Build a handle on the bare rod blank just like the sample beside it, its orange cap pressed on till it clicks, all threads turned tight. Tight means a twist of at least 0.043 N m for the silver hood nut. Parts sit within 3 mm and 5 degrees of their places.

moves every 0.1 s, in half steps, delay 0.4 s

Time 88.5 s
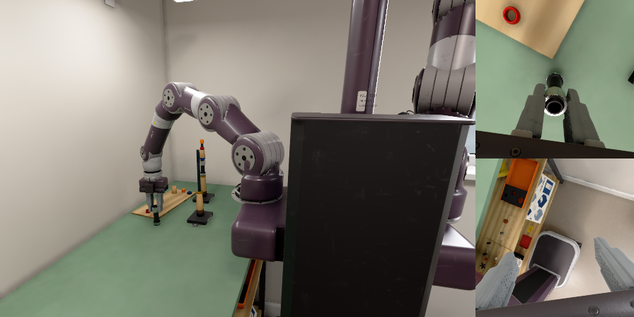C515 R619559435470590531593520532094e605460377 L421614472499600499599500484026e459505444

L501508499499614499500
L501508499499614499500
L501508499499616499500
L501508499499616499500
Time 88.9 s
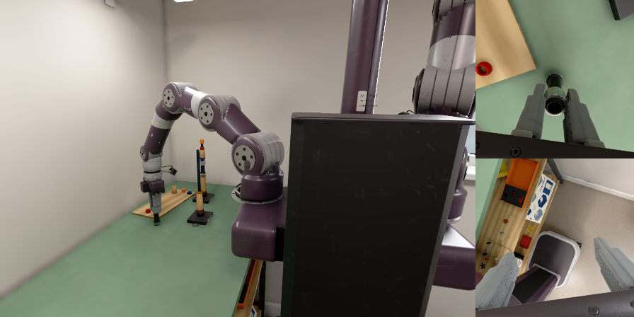C515 R619559435470590531593520532094e605460377 L421614472499600499554500416026e459506444

L501508499499616499500
L501508499499614499500
L501508499499614499500
L501508499499616499500
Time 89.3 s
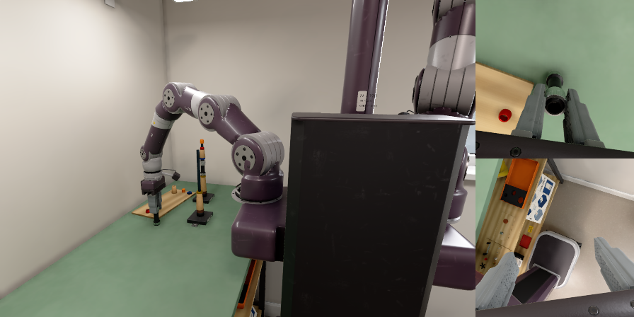C515 R619559435470590531593520532094e605460377 L421614472499600499474499403026e459506444

L501508499499616499500
L501508499500616500500
L501508499500614500500
L501506499499614499500
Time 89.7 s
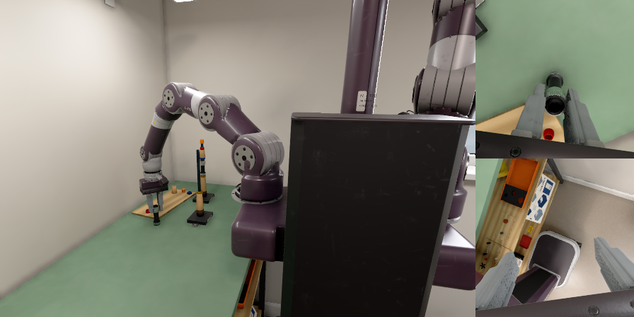C515 R619559435470590531593520532094e605460377 L421614472500600499411500454026e459506444

L501506499499616499500
L503506500500616500500
L503506500500614500500
L503506500500616500500
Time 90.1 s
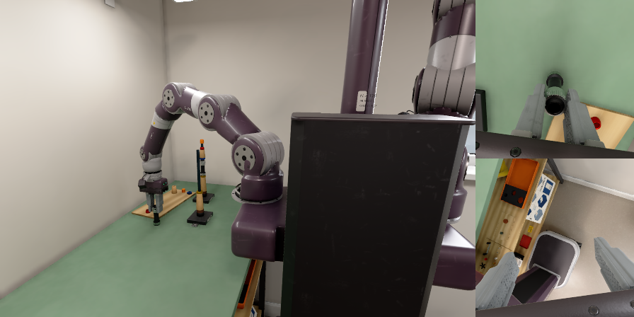C515 R619559435470590531593520532094e605460377 L421614472500600500406500535026e459506444

L501506499499616499500
Re500502500 L501506499499616499500e493500504
L501506499500590500500
L503506497500546500500
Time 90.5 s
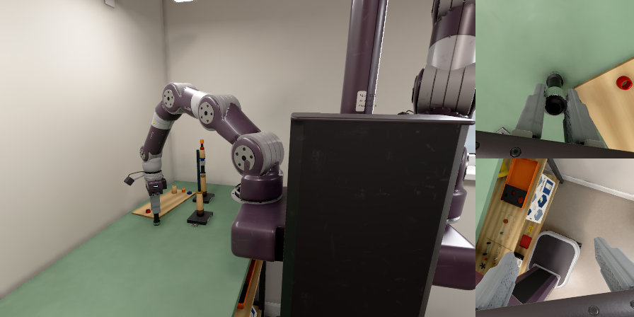C515 R619559435470590531593520532094e605460377 L420614472500600499463500593026e459506444

hold
hold
L504500499500500500513
L504496499500494500500
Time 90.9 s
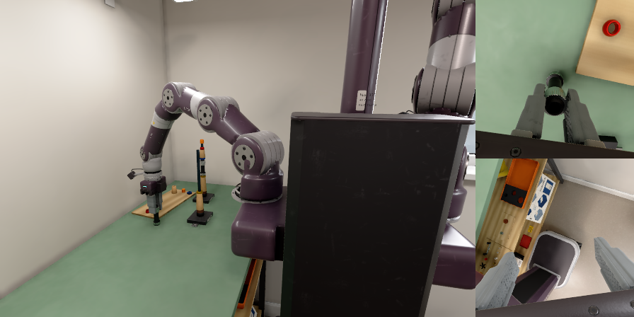C515 R619559435470590531593520532094e605460377 L420614472499600499539501592026e458505444

L501494499500454500500
L501494499500412500500
L501496499500390500500
L501498499499386501500
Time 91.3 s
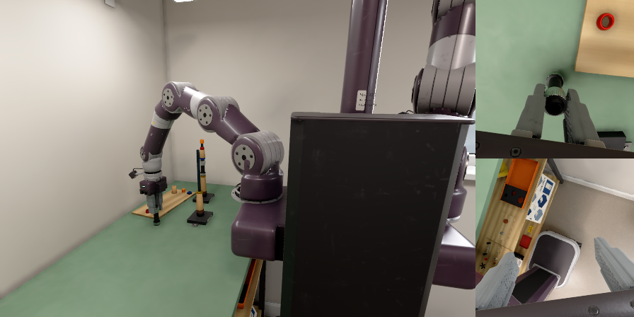C515 R619559435470590531593520532094e605460377 L421614472499600500544501590034e458505444

L501500499499386501500
L503500500500386503500
L503498500501386501500
L501496499501386501500
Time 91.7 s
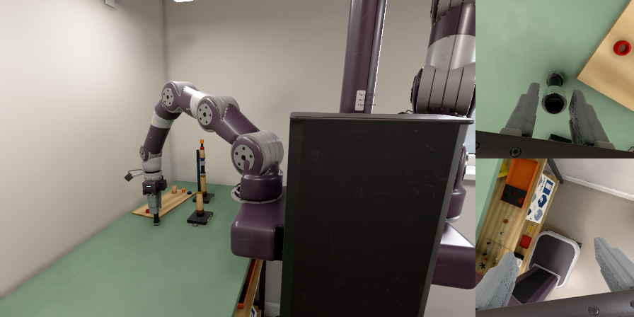C515 R619559435470590531593520532094e605460377 L420613472500600500492500600039e458505444

L501496499500388500500
L501498499500386500500
L501498499500386500500
L501498499500386503500
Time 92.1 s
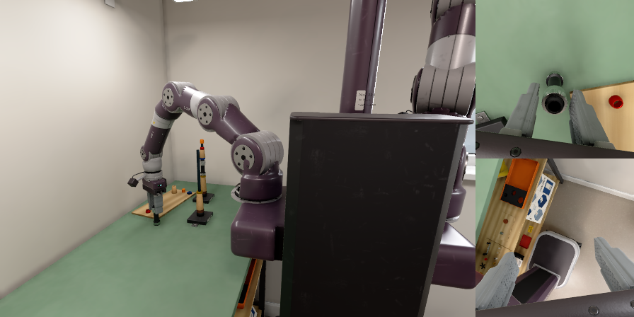C515 R619559435470590531593520532094e605460377 L421614472499600499421500561039e459505444

L501498499500386503500
L503498500501386501500
L501498499500386500500
L501498499500386500500
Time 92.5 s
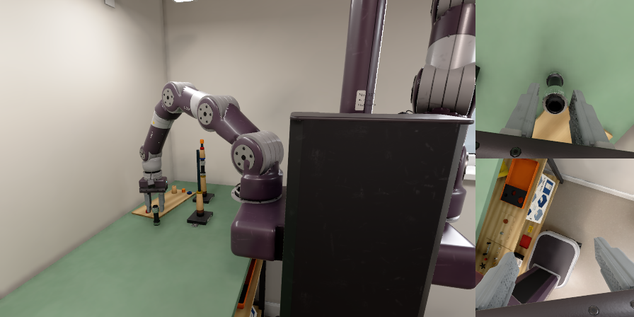C515 R619559435470590531593520532094e605460377 L421614472500600499402500482039e458505444

L501498499501386501500
L501498499501386501500
L503498497501386501500
L501498499499386501500
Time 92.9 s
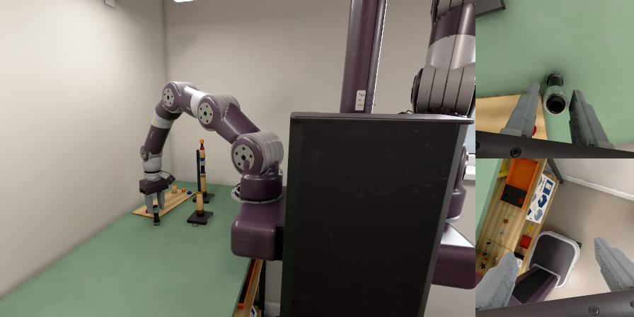C515 R619559435470590531593520532094e605460377 L421614472500600499447499415039e459505444

L503498500499386501500
L503498500501386501500
L501498499501388501500
L501498499501388501500
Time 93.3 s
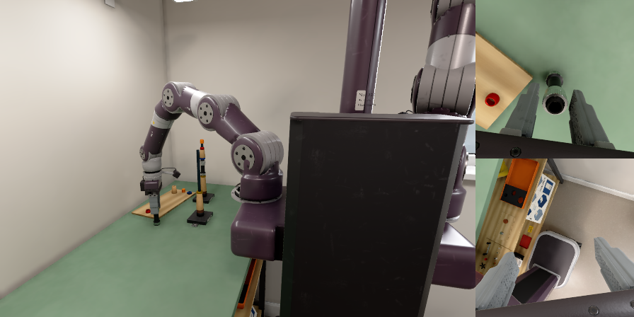C515 R619559435470590531593520532094e605460377 L421614472500600500527500404039e459505444

L501498499500386503500
L501498499500386503500
L501498499501386501500
L501498499501394501500
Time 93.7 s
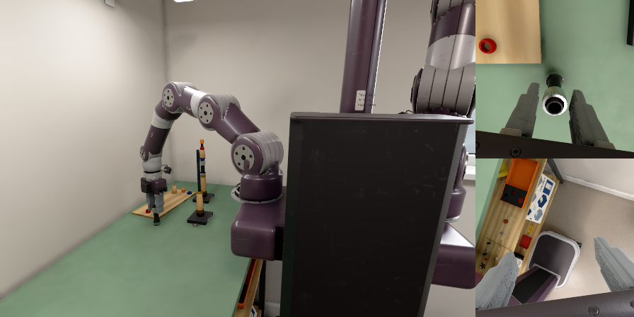C515 R619559435470590531593520532094e605460377 L421614472500600499589500455039e459505444

L501496499500432500500
hold
L501498499500496500500
hold
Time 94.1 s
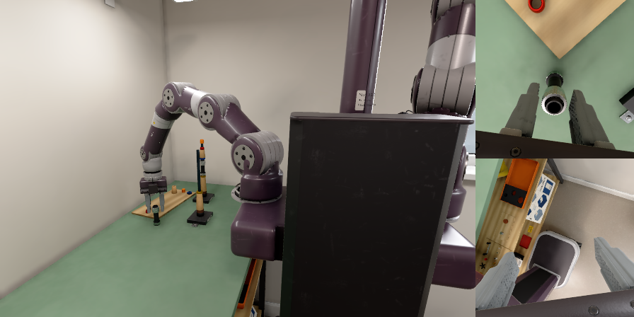C515 R619559435470590531593520532094e605460377 L421614472500600500593500536039e459505444

L501498499499500501480
hold
L503498500
hold
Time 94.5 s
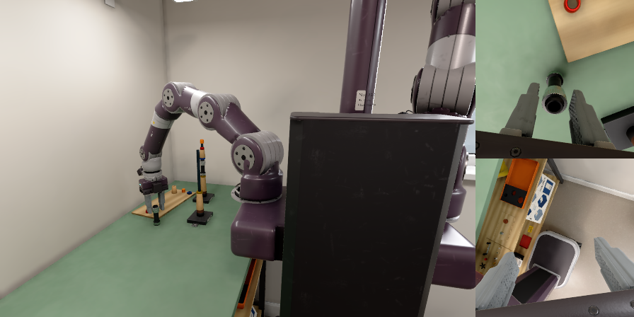C515 R619559435470590531593520532094e605460377 L421614472500600500578500563039e459505444

hold
L501504499
L501508499501508499490
L501510499501546499500
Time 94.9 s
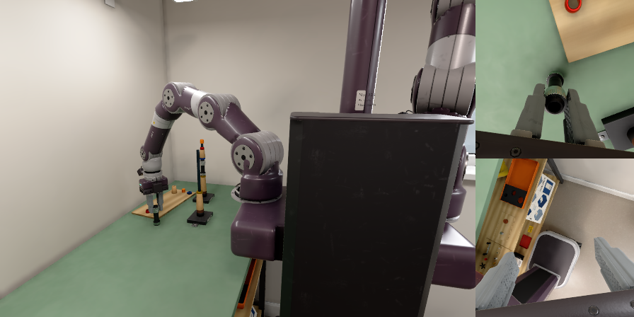C515 R619559435470590531593520532094e605460377 L421614472499600499578501563026e459505444

L501508499500588500500
L501508499499610499500
L501508499499616499500
L501508499499616499500
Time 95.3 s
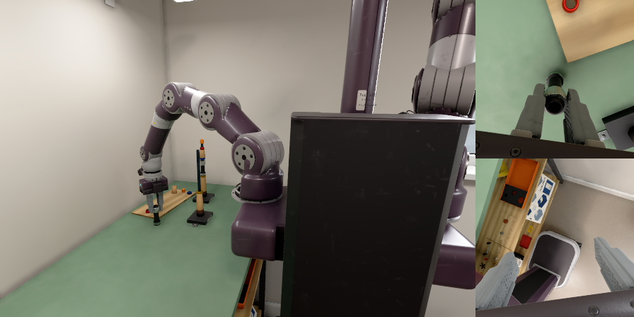C515 R619559435470590531593520532094e605460377 L421614472500600500582500558026e459506444

L501508499500614500500
L501508499499614499500
L501508499499614499500
L501508499499616499500
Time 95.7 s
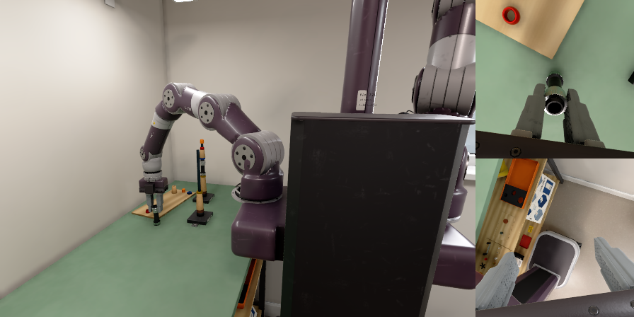C515 R619559435470590531593520532094e605460377 L421614472500600499599500483026e459506444

L501508499499616499500
L501508499499616499500
L501508499499614499500
L501508499499614499500
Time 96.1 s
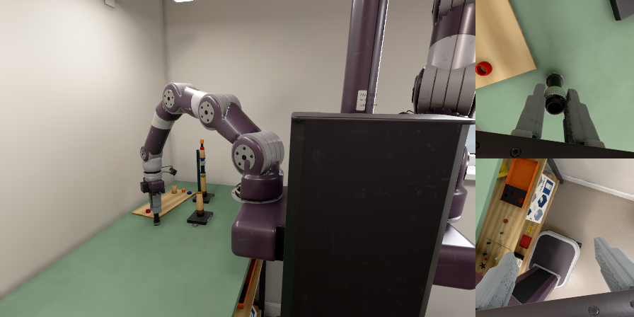C515 R619559435470590531593520532094e605460377 L421614472499600500554500416026e459506444

L501508499499616499500
L501508499499616499500
L501508499499614499500
L501508499499614499500
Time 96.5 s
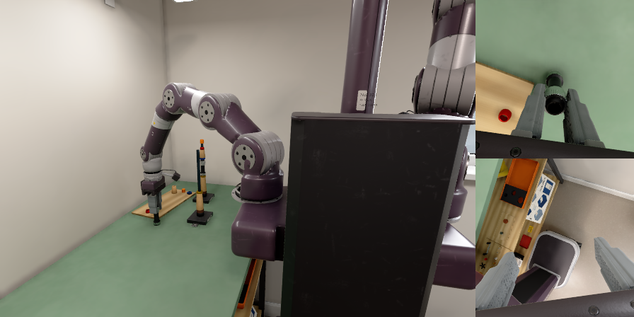C515 R619559435470590531593520532094e605460377 L421614472499600500475500403026e459506444

L503508497499616499500
L503508497499616499500
L501508499499614499500
L501508499499614499500
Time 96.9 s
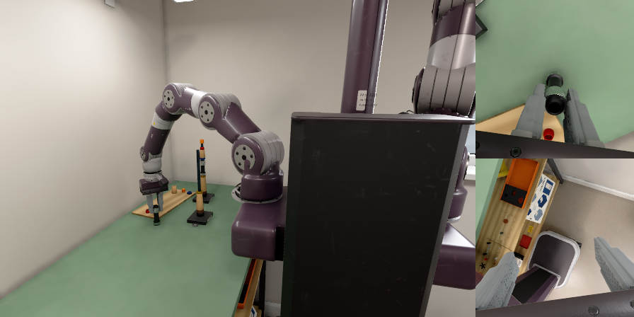C515 R619559435470590531593520532094e605460377 L421614472500600500411500454026e459506444

L501508499500616500500
L503508497500616500500
L501508499500614500500
L501508499499614499500
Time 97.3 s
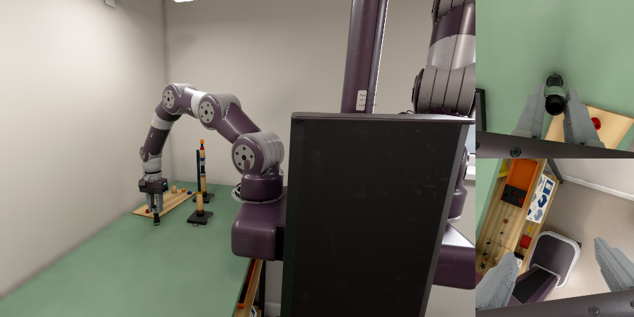C515 R619559435470590531593520532094e605460377 L421614472500600500406500534026e459506444

L501508499499614499500
L501508499500616500500
L503508497500608500500
L501508499500568500500
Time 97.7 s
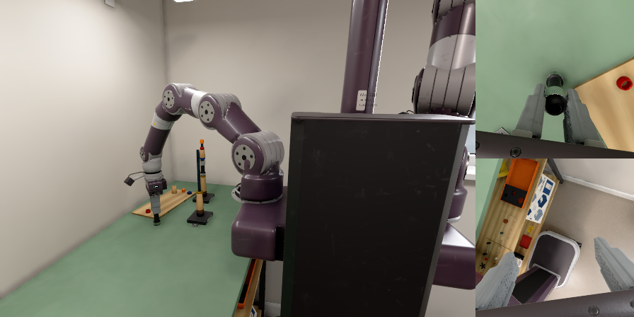C515 R619559435470590531593520532094e605460377 L421614472500600500462500593026e459506444

L501508499499526499500
hold
L503508497500502500500
hold
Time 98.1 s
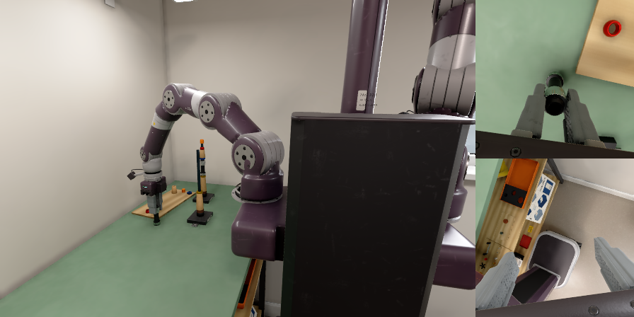C515 R619559435470590531593520532094e605460377 L421614472499600500538500592026e459506444

hold
L501502499497500500513
L501496499497492500500
L500492500500454500500
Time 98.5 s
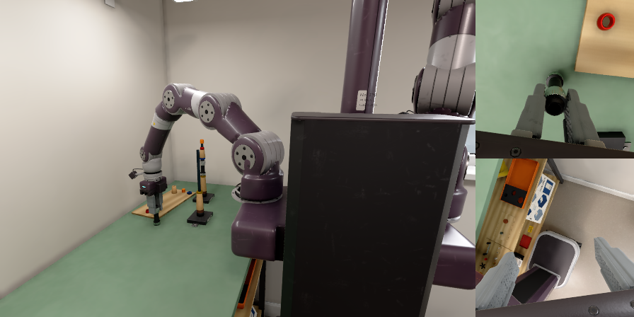C515 R619559435470590531593520532094e605460377 L421614472500600500543500590026e459506444

L503494500501412501500
L503498497500390503500
L503498497500386503500
L501498499501386501500
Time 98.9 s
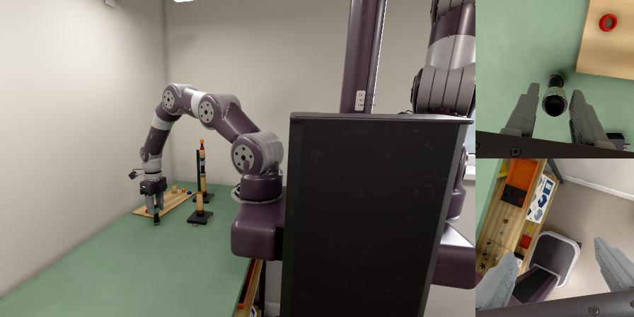C515 R619559435470590531593520532094e605460377 L420614472500600499538501593039e459506444

L501498499500386500500
L501498499500386500500
L501498499499386501500
L501498499500386503500
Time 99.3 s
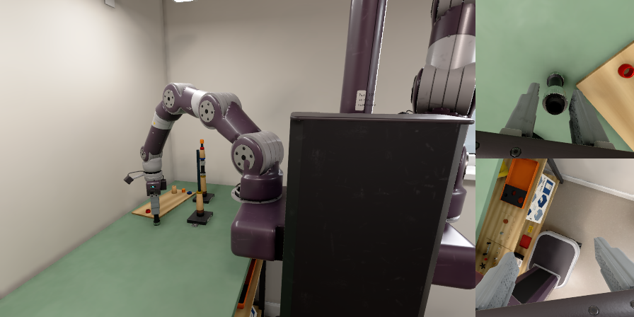C515 R619559435470590531593520532094e605460377 L421614472499600499461500592039e459506444

L503498500501386501500
L503498500501388501500
L501498499500386500500
L501498499500386500500
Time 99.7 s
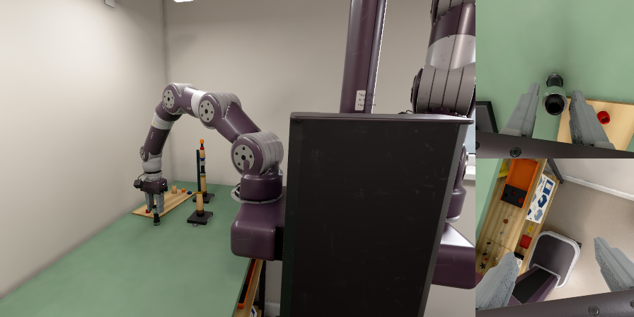C515 R619559435470590531593520532094e605460377 L420614472500600499405500533039e459506444

L501498499501386501500
L501498499500386503500
L501498499499386501500
L501498499501386501500
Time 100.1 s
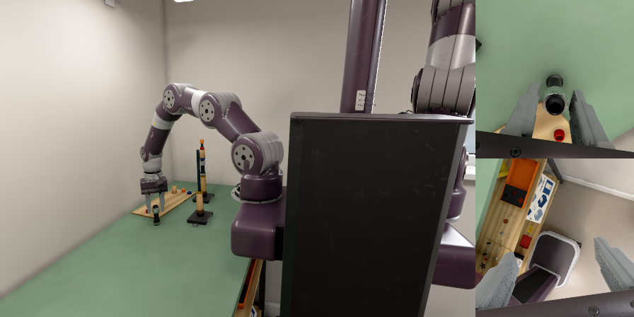C515 R619559435470590531593520532094e605460377 L421614472500600499412499452039e459506444

L501498501501386501500
L501496499501386501500
Re500502500 L501498499501386501500e494494503
L501498499501388501500
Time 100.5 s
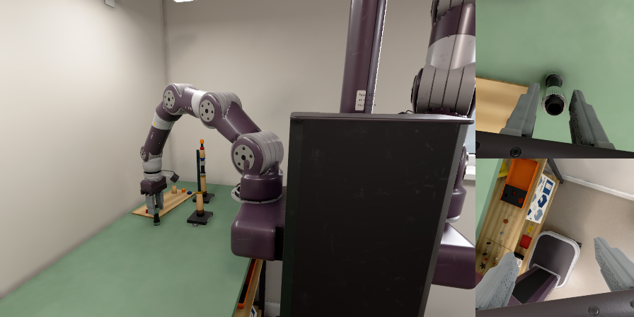C515 R619559435470590531593520532094e605460377 L421614472500600499477499403039e459506444

L501498499500386500500
L503498497500386500500
L504498499500386503500
L503498500500386503500
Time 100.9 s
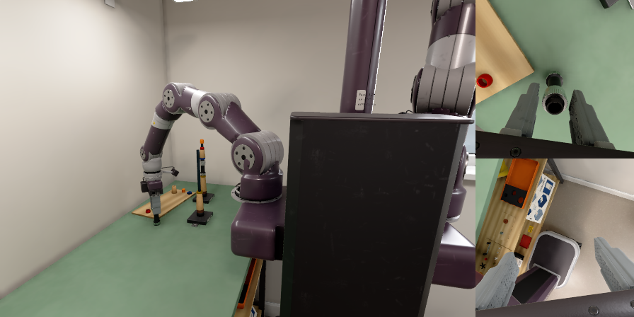C515 R619559435470590531593520532094e605460377 L421614472500600499556500417039e459506444

L501498499501386501500
L501498499501386501500
L501498499499396501500
L501498499499434501500
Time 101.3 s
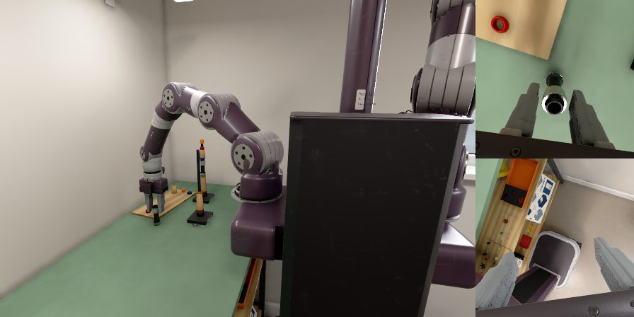C515 R619559435470590531593520532094e605460377 L421614472499600499599500486039e459505444

L500498500500474500500
hold
hold
L501498499501502501461
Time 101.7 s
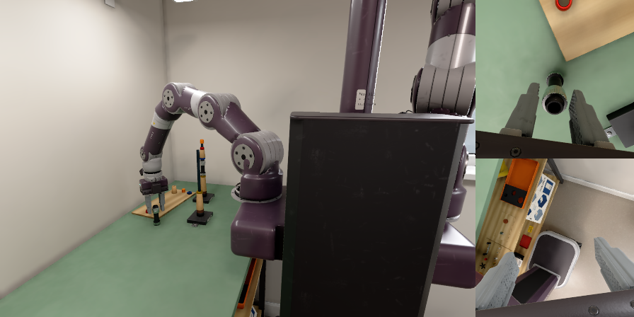C515 R619559435470590531593520532094e605460377 L421614472500600499580501559039e459506444

hold
hold
hold
L501500499
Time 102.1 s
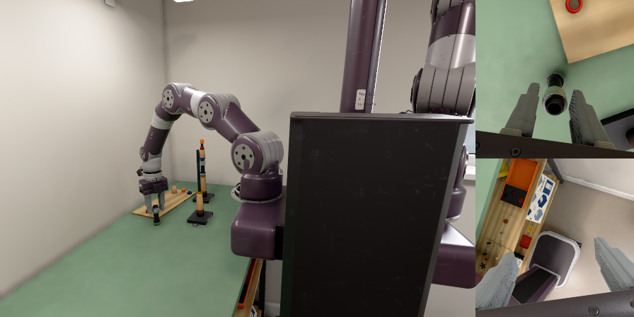C515 R619559435470590531593520532094e605460377 L420614472500600499577501564036e459506444

L501510499
L503520497500506500500
L503522497499542499500
L503518497499582499500
L503516497499602499500
L503514497499606499500
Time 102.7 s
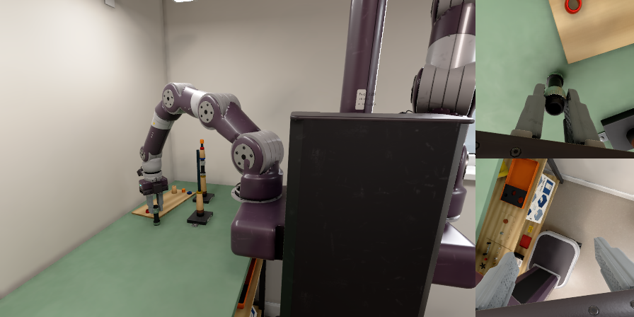C515 R619559435470590531593520532094e605460377 L420614472500600500578501563026e459506444

L503514497499606499500
L503514497499606499500
L503514497499606499500
L503514497499606499500
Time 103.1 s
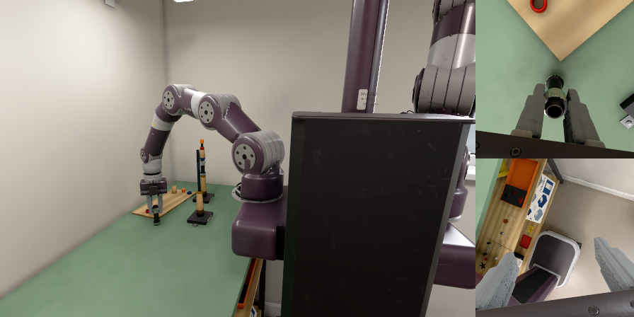C515 R619559435470590531593520532094e605460377 L420615472499600500598501520026e458507444

L501514499497604497500
L501514499497606497500
L503514497499606499500
L503514497499606499500
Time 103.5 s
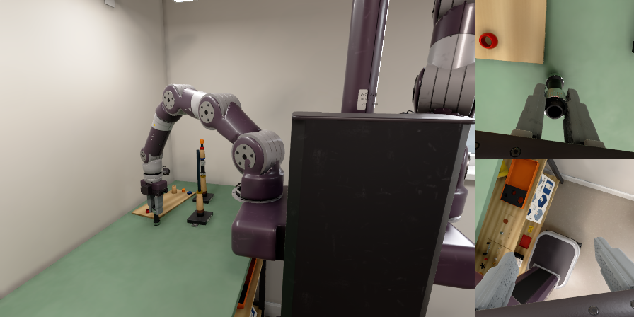C515 R620559435470590531593520532094e605460377 L421615472499600500584501446026e458507444

L501514499499606499500
L501514499499606499500
L501514499499606499500
L503514497497600497500
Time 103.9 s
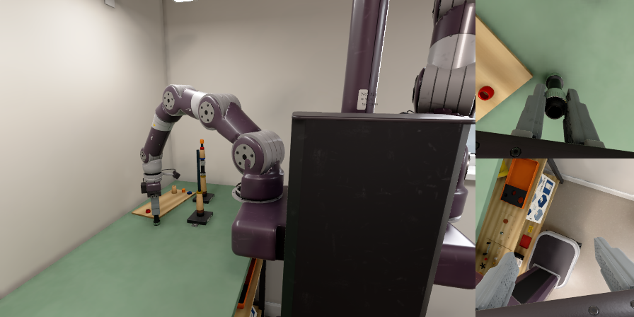C515 R620559434470590531593520532094e605460377 L421615472499600500523500403026e458507444

L504514496497564497500
hold
hold
hold
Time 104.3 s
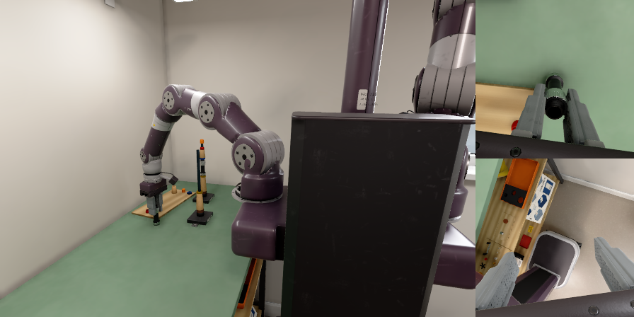C515 R619559434470590531593520532094e605460377 L420616472499600500449500414026e458507444

L506502497499502499530
L506494497499494499500
L501492499499458501500
L501492499499420501500
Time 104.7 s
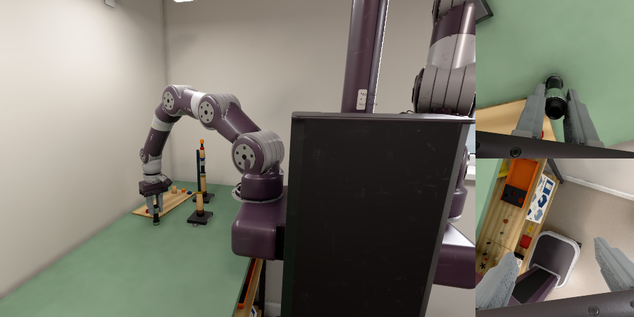C515 R619559435470590531593520532094e605460377 L420616472499600500428500431026e458507444

L504496499501402501500
L504496499501396501500
L501498499500396500500
L501498499500396500500
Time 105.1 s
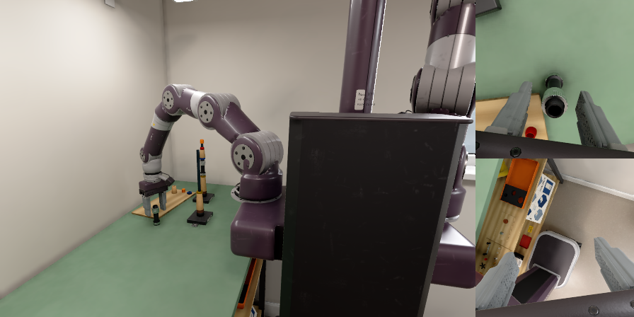C515 R619559435470590531593520532094e605460377 L420615472500600499443499418056e459507444

L501500499500396503500
L501498499500396503500
L501498499501396501500
L501498499501398501500
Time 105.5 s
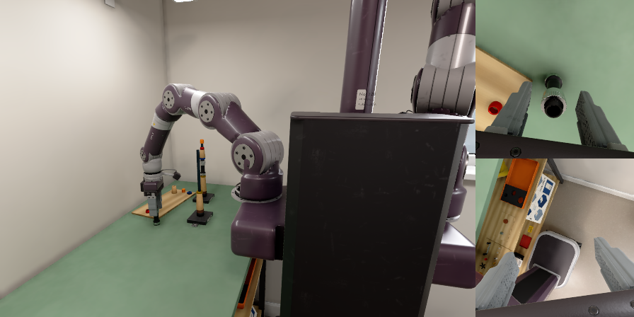C515 R619559435470590531593520532094e605460377 L421615472500600499515499401056e459506444

L501498499501398501500
L501498499500396500500
L501498499500396500500
L503498500501404501500
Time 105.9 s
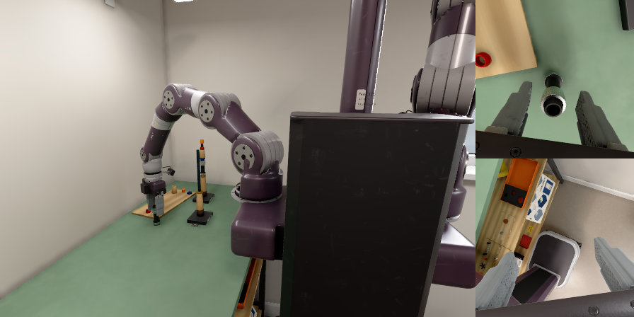C515 R619559435470590531593520532094e605460377 L421615472500600499579500438056e459506444

L503498503513438504500
L501498504527476507500
L501498504538496509500
L500496506544500512500
